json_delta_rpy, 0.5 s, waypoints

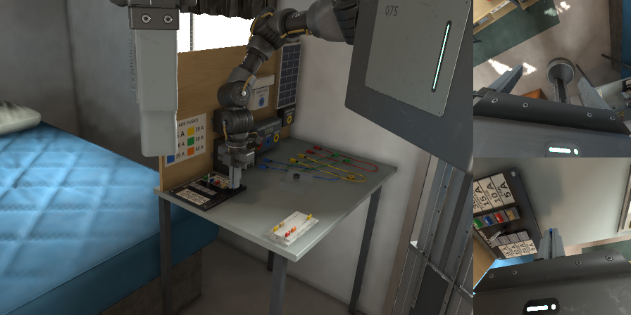R 267 -532 882, -1 0 -100, -59 81 0, 4. L 564 290 1370, 0 0 -100, 0 -100 0, 110. Base. Camera 581 582 1453, -25 -89 -38, -97 25 5

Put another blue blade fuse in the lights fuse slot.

{"right": {"position": {"x": 83.7, "y": -86.9, "z": -2.0}, "rotation": {"roll": -0.2, "pitch": -0.2, "yaw": 0.1}, "grip": 0.00}, "left": {"position": {"x": -0.3, "y": -0.2, "z": 0.2}}}
